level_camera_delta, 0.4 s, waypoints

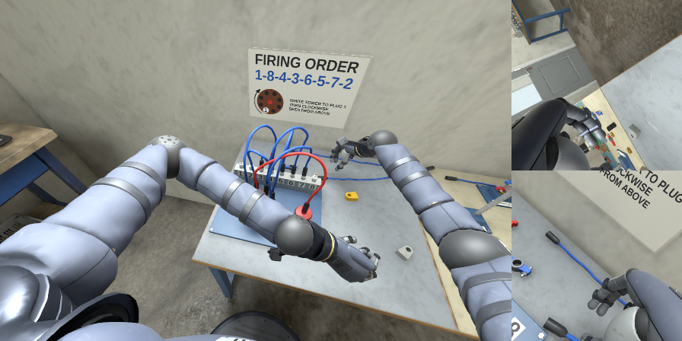R 314 548 534, -14 99 0, 0 0 100, 29, tips 15 25 124, 23 69 125, 6 69 125, -10 40 66, -21 39 60. L 248 479 176, 71 44 55, -46 -29 84, 28, tips 14 -25 124, 23 -68 125, 6 -68 125, -10 -41 66, -21 -39 59. Base. Camera 638, 0 74 67, 100 0 0

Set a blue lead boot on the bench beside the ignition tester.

R491515499501499499496t500503500i500498500m500498500l500500499 L500500500500500500501t500500500i500500500m500500500r500500499l500500499 B500500500
